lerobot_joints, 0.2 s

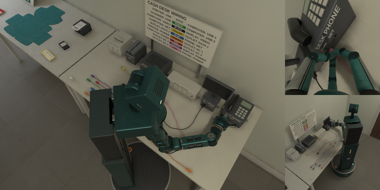R joints 3 10 96 74 -52 113, 586 137 53, 51 54 -67, -47 -48 -74, 1, tips 0 -1 145, 11 6 152, -11 6 152. Torso joints 595. Base. Camera 21 -381 1292, 4 53 -85, 99 -11 -3
{"j1.pos": 3.3, "j2.pos": 9.9, "j3.pos": 95.8, "j4.pos": 74.2, "j5.pos": -51.7, "j6.pos": 112.6, "grip.pos": 1, "thumb_x.pos": 0.0, "thumb_y.pos": -0.6, "thumb_z.pos": 145.2, "index_x.pos": 11.2, "index_y.pos": 6.5, "index_z.pos": 151.9, "middle_x.pos": -10.9, "middle_y.pos": 6.3, "middle_z.pos": 152.0, "t1.pos": 594.6, "forward.pos": 0.0, "left.pos": 0.0, "turn_left.pos": 0.0}

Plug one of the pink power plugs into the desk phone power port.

{"j1.pos": 2.9, "j2.pos": 10.4, "j3.pos": 95.0, "j4.pos": 74.2, "j5.pos": -51.3, "j6.pos": 112.4, "grip.pos": 4, "thumb_x.pos": 0.0, "thumb_y.pos": 1.3, "thumb_z.pos": 144.0, "index_x.pos": -15.8, "index_y.pos": -5.5, "index_z.pos": 133.4, "middle_x.pos": 17.1, "middle_y.pos": -5.7, "middle_z.pos": 133.0, "t1.pos": 594.6, "forward.pos": 0.0, "left.pos": 0.0, "turn_left.pos": 0.0}
